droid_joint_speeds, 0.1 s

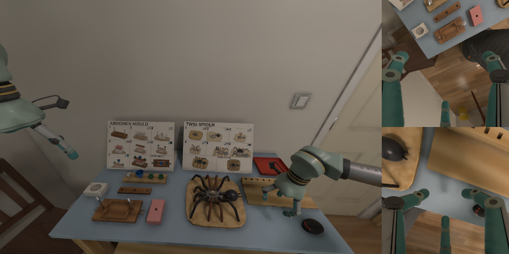R joints 99 68 -111 118 -118 86 -52, 419 -346 108, 6 7 -100, -24 -97 -8, 70, tips 0 -43 147, 37 22 147, -37 21 147. L joints 148 66 -118 105 -116 140 -105, 368 399 396, 0 0 -100, 0 -100 0, 142, tips 0 82 147, 71 -41 147, -71 -41 147. Torso joints 367. Base. Camera 115 1 628, 87 1 -50, 1 -100 0

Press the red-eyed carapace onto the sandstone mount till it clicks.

[0.22, 0.36, -0.22, -0.25, 0.04, 0.21, -2.36, 0.51, 0.000, 0.000, 0.000, 0.000, 0.000, 0.000, 0.000, 0.000, 0.000, 0.00, 0.00, 0.00, 0.00, 0.00, 0.00, 0.00, 0.00, 0.000, 0.000, 0.000, 0.000, 0.000, 0.000, 0.000, 0.000, 0.000, 0.000, 0.000, 0.000, 0.00]
